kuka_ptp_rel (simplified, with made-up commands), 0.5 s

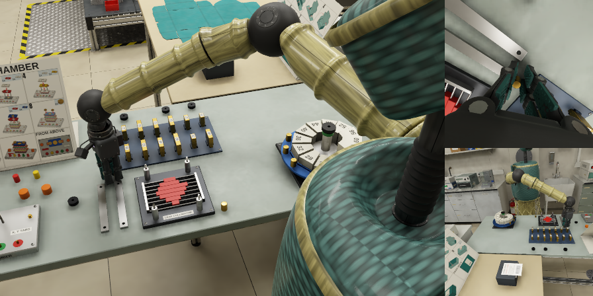R joints 105 -2 54 72 119 63 148, 810 191 26, -1 0 -100, 100 6 -1, 15. Torso joints 649. Base. Camera -159 391 899, 66 -39 -64, -51 -86 -1

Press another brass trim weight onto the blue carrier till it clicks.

PTP_REL {A1 4.89, A2 3.20, A3 1.59, A4 5.22, A5 1.11, A6 1.83, A7 0.01}
GRIP(7.6)
